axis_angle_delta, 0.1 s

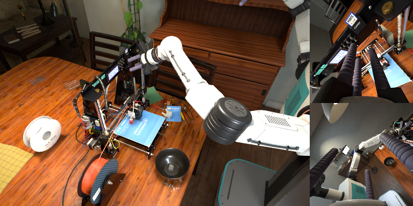R 493 -140 749, 19 98 -7, 98 -19 2, 116. L 860 126 434, 82 -5 -57, -34 -84 -43, 37. Camera 406 848 1003, 30 -65 -70, -91 -42 0

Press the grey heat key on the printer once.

right position: 0.0 -0.1 0.0; rotation: 0.16 -0.98 -0.12 0.1
left position: 0.5 1.1 -2.0; rotation: -0.71 -0.17 -0.69 1.0
